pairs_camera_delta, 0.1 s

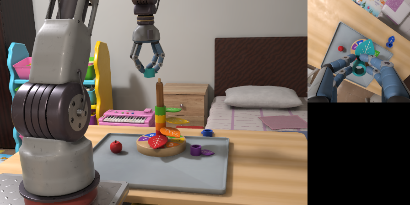R -22 -123 1327, 3 97 26, 94 -12 31, 8, tips 18 -14 144, 18 10 143, -18 24 146, -18 -23 146. Base. Camera 504, -3 -97 -25

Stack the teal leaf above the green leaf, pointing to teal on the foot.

position x=+29 y=-5 z=-14 rotation rx=+0.3 ry=+8.1 rz=+2.0 grip=-1 thumb thumb_x=+0 thumb_y=+0 thumb_z=+0 index index_x=+0 index_y=+0 index_z=+0 middle middle_x=+0 middle_y=-12 middle_z=-3 ring ring_x=+0 ring_y=+13 ring_z=-3
